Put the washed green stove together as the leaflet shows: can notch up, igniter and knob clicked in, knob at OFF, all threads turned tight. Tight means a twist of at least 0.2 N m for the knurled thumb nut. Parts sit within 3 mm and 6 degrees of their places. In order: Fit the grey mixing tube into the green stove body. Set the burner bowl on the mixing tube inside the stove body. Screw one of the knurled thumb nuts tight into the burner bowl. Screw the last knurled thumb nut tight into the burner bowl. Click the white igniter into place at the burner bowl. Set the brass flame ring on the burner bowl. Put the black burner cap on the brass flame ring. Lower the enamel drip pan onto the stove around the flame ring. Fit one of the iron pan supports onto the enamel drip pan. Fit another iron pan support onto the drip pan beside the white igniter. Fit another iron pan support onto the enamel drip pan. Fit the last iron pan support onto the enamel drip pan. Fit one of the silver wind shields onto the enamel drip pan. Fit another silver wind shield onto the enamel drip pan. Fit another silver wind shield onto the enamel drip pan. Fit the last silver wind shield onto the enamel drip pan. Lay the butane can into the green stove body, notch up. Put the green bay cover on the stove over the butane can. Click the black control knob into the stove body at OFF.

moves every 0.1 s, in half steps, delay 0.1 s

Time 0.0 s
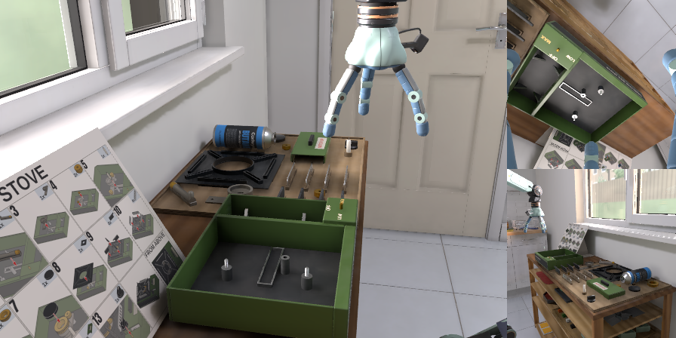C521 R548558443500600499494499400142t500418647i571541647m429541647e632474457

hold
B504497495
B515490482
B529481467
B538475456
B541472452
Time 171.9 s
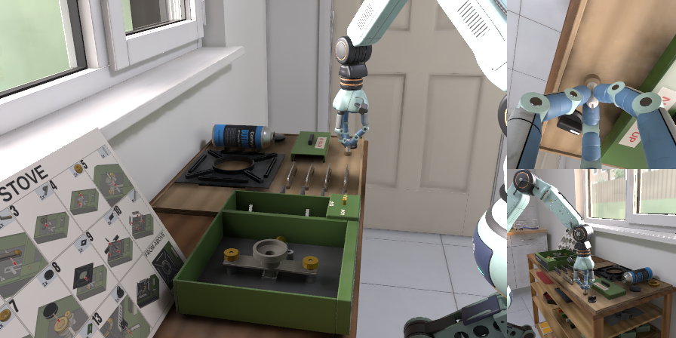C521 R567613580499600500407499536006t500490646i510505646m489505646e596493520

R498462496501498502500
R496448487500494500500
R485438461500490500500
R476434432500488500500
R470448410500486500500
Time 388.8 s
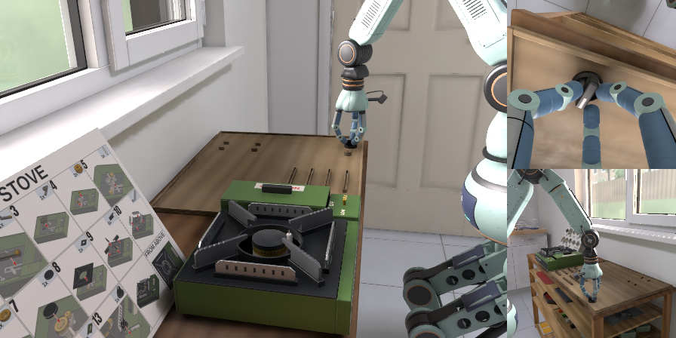C521 R572617597499600500459500409017t500481647i511507647m485509646e610485559

Rt500538470i461476454m540476456
Ri465476458m535477460
Rt500536473i465476458
Rm534476460
R500498500
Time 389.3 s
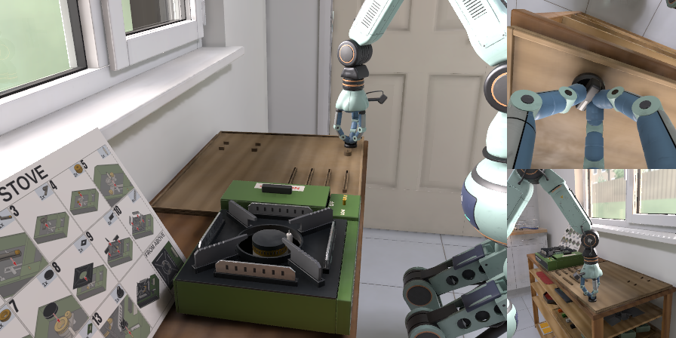C521 R572617597499600500459500409005t500486644i504507643m495507643e610485559

R500490500
R499476498
R498446492500498500500
R495420480
R491406458500498500500
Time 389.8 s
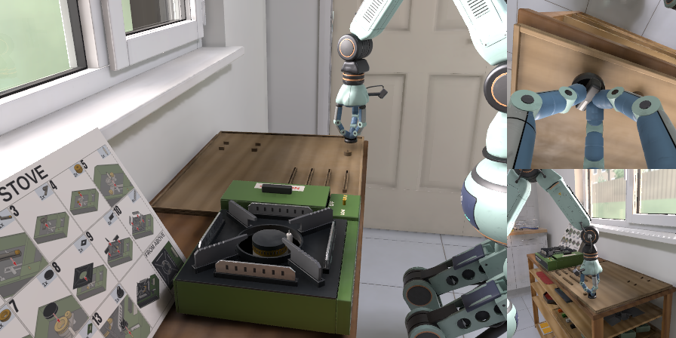C521 R572608595499600500460500408005t500486644i504507643m495507643e617480553

R488408435500496500500
R483426415
R479444399499496498500
R476464392
R475478385497496499500
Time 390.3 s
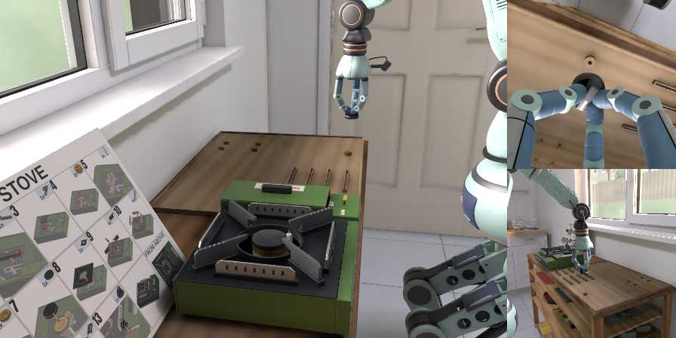C521 R567588574499600501463501407005t500486644i504507643m495507643e631473539

R474490383497494499500
R476498383
R473502382498496501500
R472502380498494501500
R472502380498494501500
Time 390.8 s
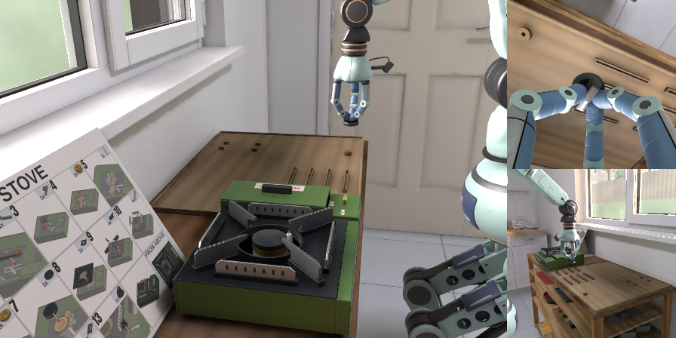C521 R561586545500600501466501406005t500486644i504507643m495507642e632473537

R472502380497496499500
R472502380497496499500
R474504379497494499500
R474502379496494502500
R472502380496496502500
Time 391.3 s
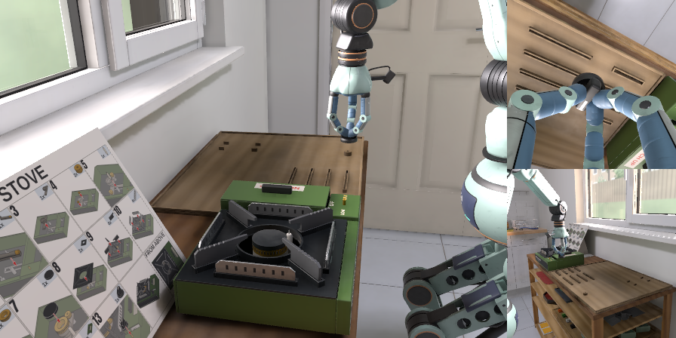C521 R554585512500600501471501404005t500486644i504507643m495507643e624475533

R472502378498496501500
R472504378497496499500
R475504381497496499500
R476502387
R479502403498498501500
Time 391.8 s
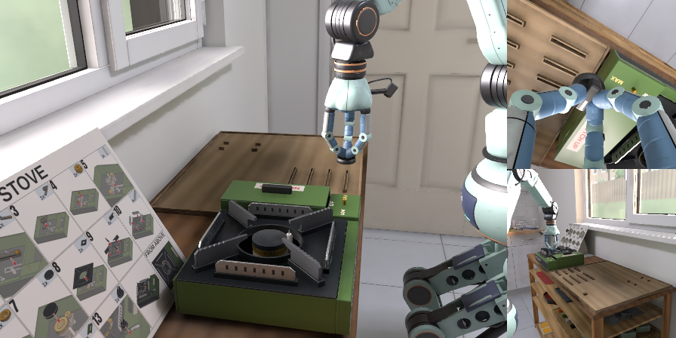C521 R546585476500600500475500403005t500486644i504507643m495507643e609483518

R484502426
R491502458
hold
R500500500
hold
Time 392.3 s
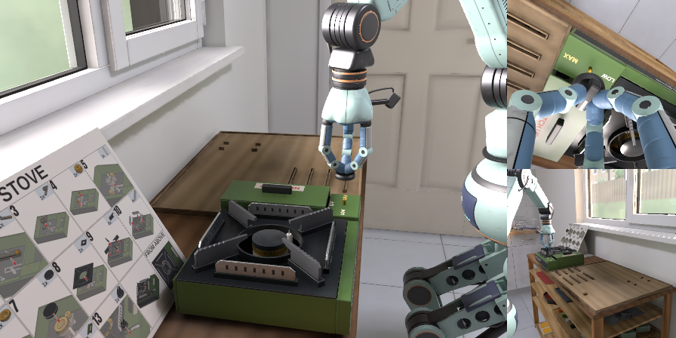C521 R543586463500600500476500403005t500486644i504507643m495507643e605486513

R500502500
R500508500496496502500
R502518499493494504500
R501530497
R499540498
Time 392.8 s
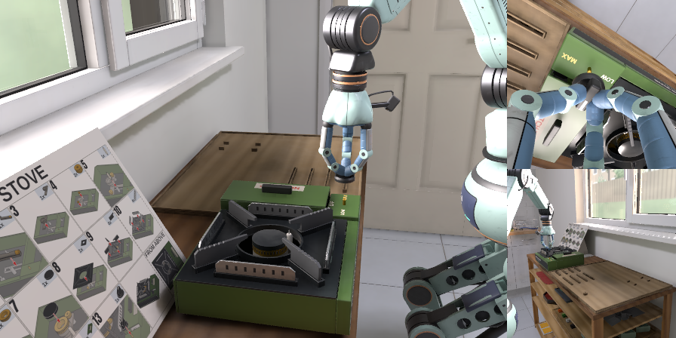C521 R543589463498600496478496402005t500486644i504507643m495507643e605486513

R497534499
R500524500
R501516502
R501512502
R500506500
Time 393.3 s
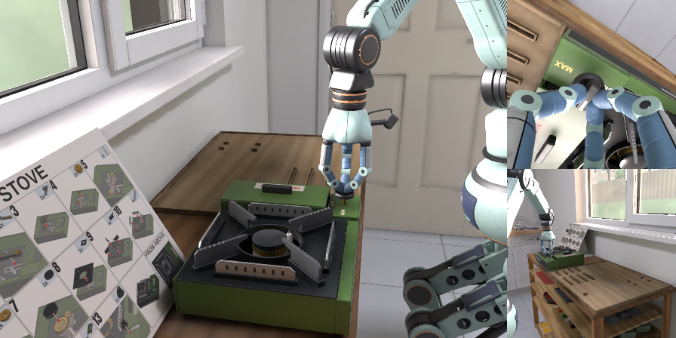C521 R543596463498600496478496402005t500486644i504507643m495507643e603488512

hold
hold
R500500500501500502500
R500502500502500504500
R500504500502500504500
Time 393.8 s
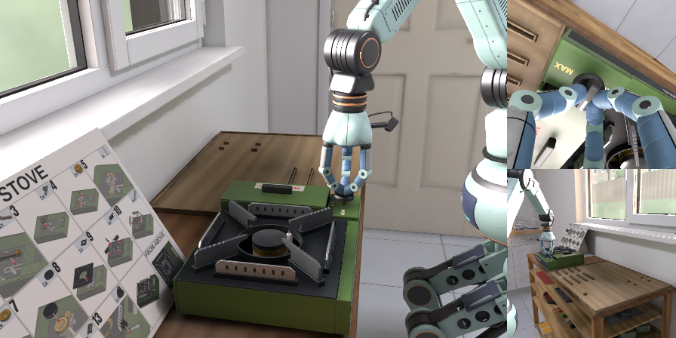C521 R543597463497600497478496402005t500486644i504507643m495507643e603488511

R500506500
R502508499
R502510499
R500514500
R500500500
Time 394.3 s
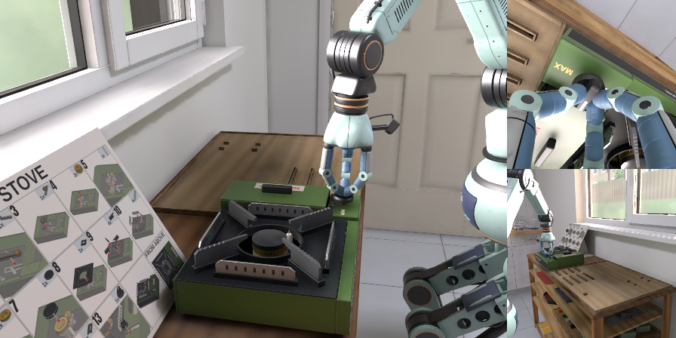C521 R543597463496600497478496402005t500486644i504507643m495507642e603488511

hold
hold
hold
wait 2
R500504500
hold
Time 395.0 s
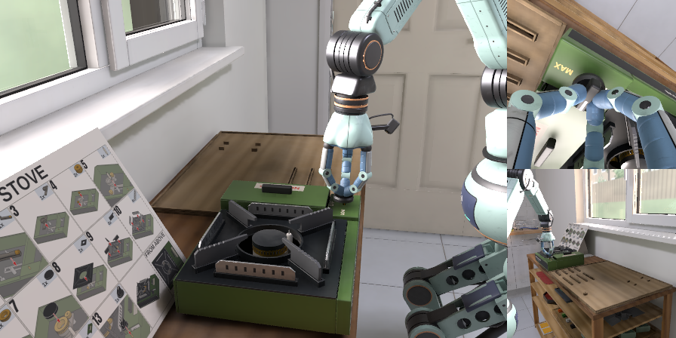C521 R543597463496600497478497402005t500486644i504507643m495507642e603488511

R502506499
hold
hold
R500506500
hold
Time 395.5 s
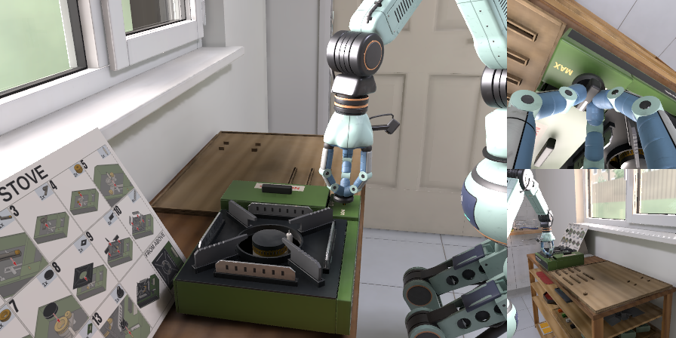C521 R543597463496600497478497402005t500486644i504507643m495507642e603488511

R502504499
R500502500
hold
R501500502
R504498500
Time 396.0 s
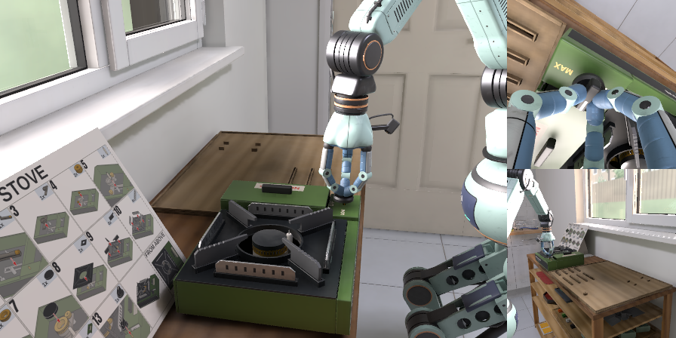C521 R543597463496600497478497402005t500486644i504507643m495507642e603488511

R502500499
R499504498
hold
R500504500
R500504500
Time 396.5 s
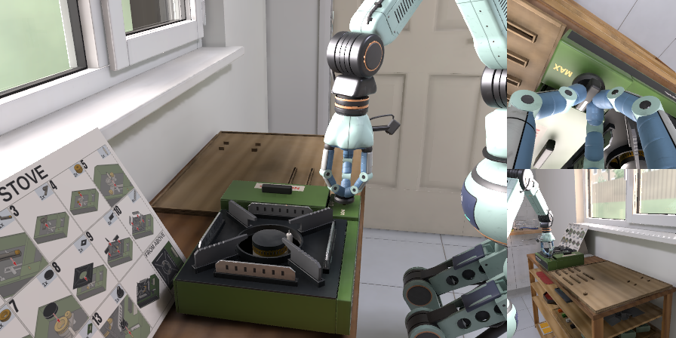C521 R543598463496600497478497402005t500486644i504507643m495507642e603488511

R500506500
R500506500
hold
R500504500
R500506500
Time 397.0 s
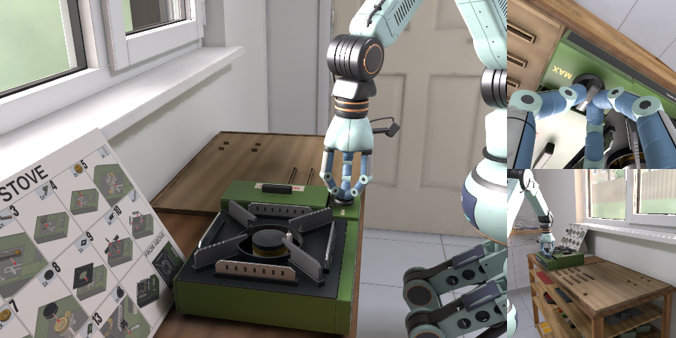C521 R543599463496600497478497402005t500486644i504507643m495507642e602489511

hold
R498504501499500498500
R499504498
R499506498
hold
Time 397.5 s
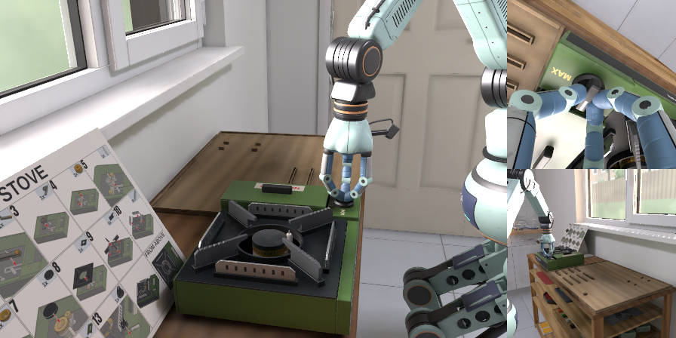C521 R543600463497600497478496402005t500486644i504507643m495507642e602489511

R500508500
R500506500
R500506500499500498500
hold
R500504500
hold
R500500500
hold
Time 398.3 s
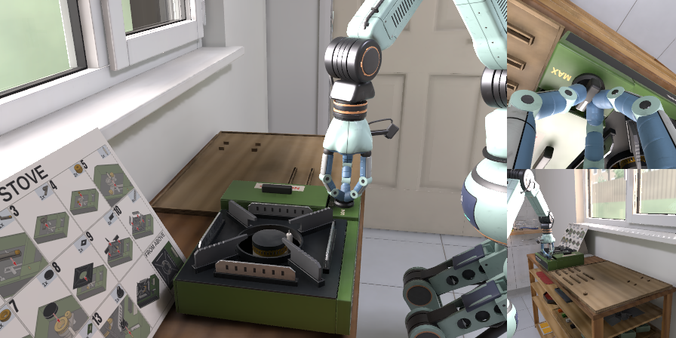C521 R543600463498600497478496402005t500486644i504507643m495507642e601489511

hold
hold
hold
R500504500
R500508500
R500510500
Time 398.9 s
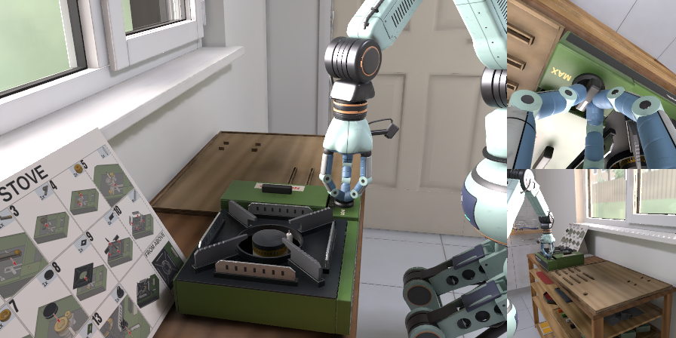C521 R543600463498600497478496402005t500486644i504507643m495507642e602489511

R500514500
R500516500
R500518500
R500520500
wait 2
R499522498
R499524498
R500526500
R500528500
hold
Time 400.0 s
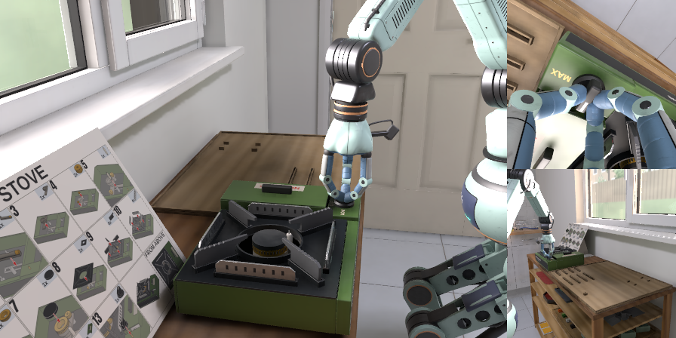C521 R543600463497600496478496402004t500487644i504508643m495507642e601489510

hold
R499526498
hold
R499524498
R499518498
R499512498
R499506498
R499500498
hold
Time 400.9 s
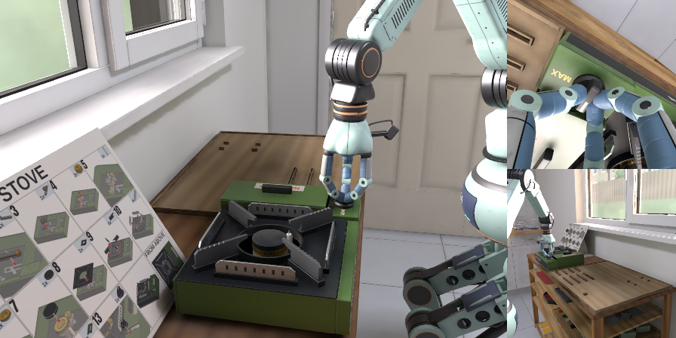C521 R544600463498600497478497402005t500487644i504508643m495507642e601489510

R499500498
hold
hold
R499498498
hold
hold
hold
hold
R499496498
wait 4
R499500498t500519489i479485482m521486483
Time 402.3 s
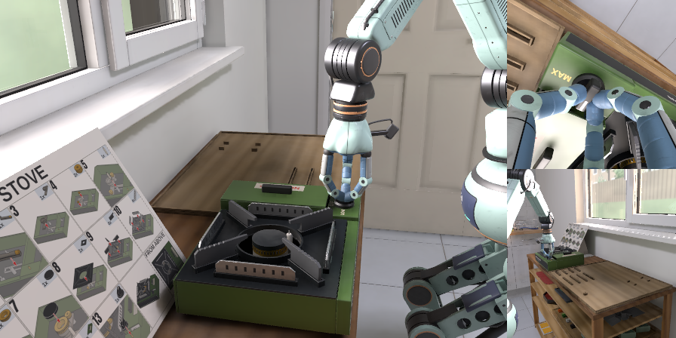C521 R543600463498600497478496402005t500485644i505507644m495507643e601489511

Rt500501500i499500500m501500500
R499502498t500499500i501501500m499501500
hold
R500502500t500501499
hold
R500500500
R500498500
R500488500t500502499
R500478500
R500470500
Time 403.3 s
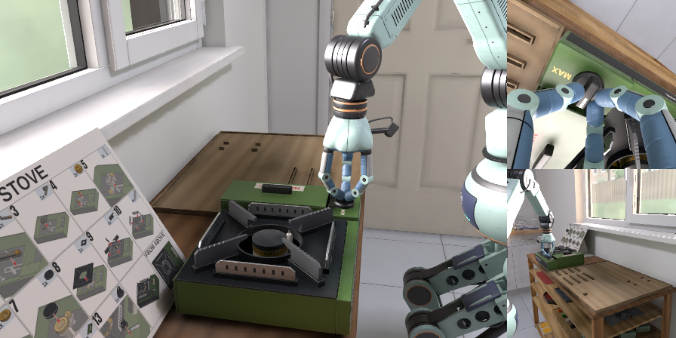C521 R543598463498600497478496402010t500484645i507509644m493509643e602489511

R500468500i504501501m497500501
R500480500t500499501i506501501m495501502
R500494500t500498502i507501502m493501503
Rt500497502
Ri504500501m496500501
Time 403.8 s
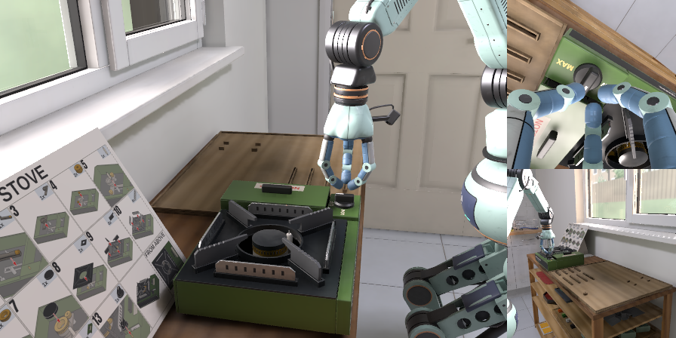C521 R543593463498600497478496402017t500483646i513510646m487509646e604487512

R500498500t500493501i508503501m492503501
R500492500t500481501i517509501m483509501
R500484500t500471500i526514500m474515500
R500472500t500465500i531518500m468518500
R500458500502496499500t500463500i534519500m466519500
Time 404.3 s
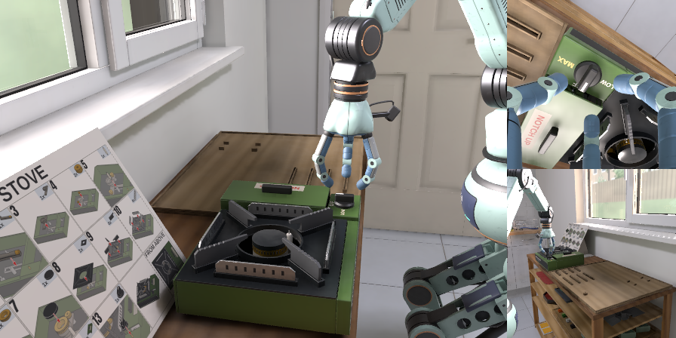C521 R543591463498600497478496402063t500459647i533520647m467519647e605487513

R499438498505488493500t500466499i533519499m467519499
R495422494508480489500t500478500
R485416487510474484500t500489499
R474420479511472481500t500496499
R461450470508478485500
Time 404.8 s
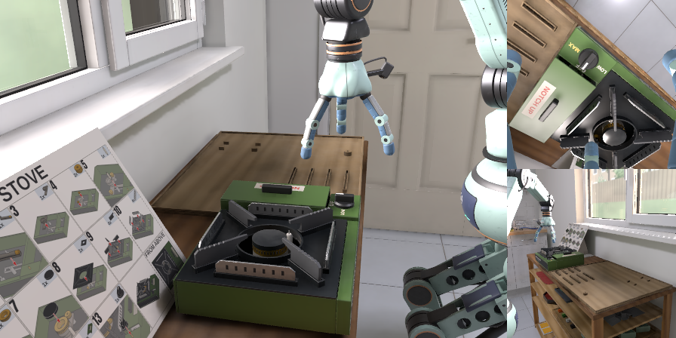C521 R541571461507600503495504400142t500419647i571541646m429541646e605487512

R459484467505484491500t500499500
R474500479
R492502493502498499500
hold
hold
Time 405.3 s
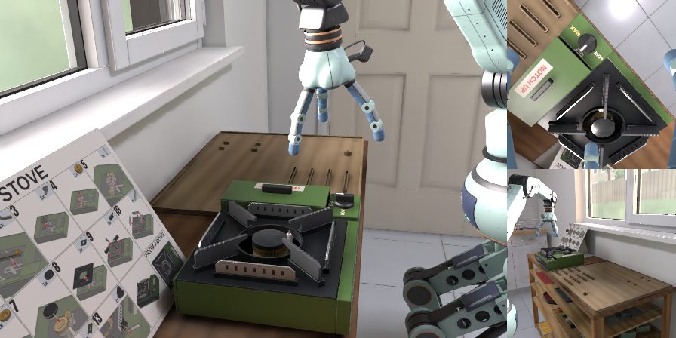C521 R535567456512599508505507400142t500418647i571541646m429541646e596496503

hold
hold
hold
hold
hold
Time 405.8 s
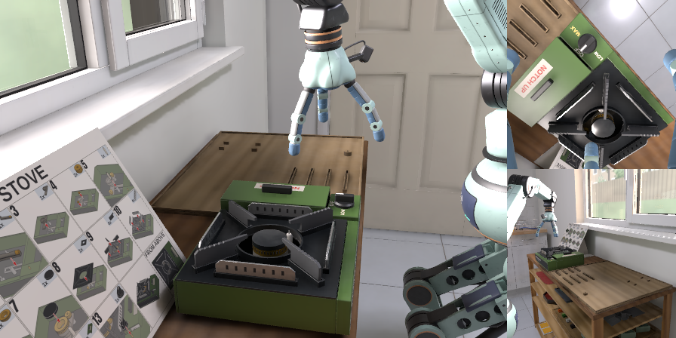C521 R535567456512599508505507400142t500418647i571541646m429541646e597496503

hold
hold
hold
hold
hold
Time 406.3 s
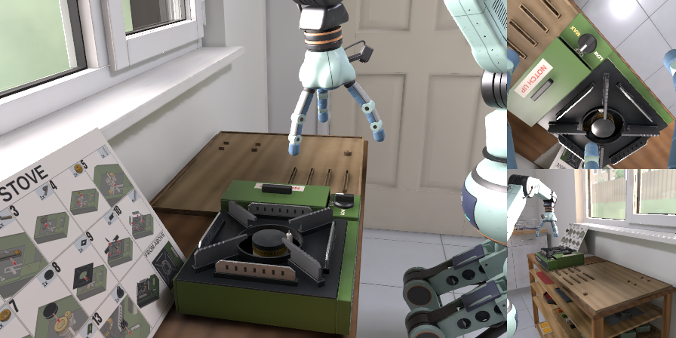C521 R535567456512599508505507400142t500418647i571541646m429541646e597496503

done
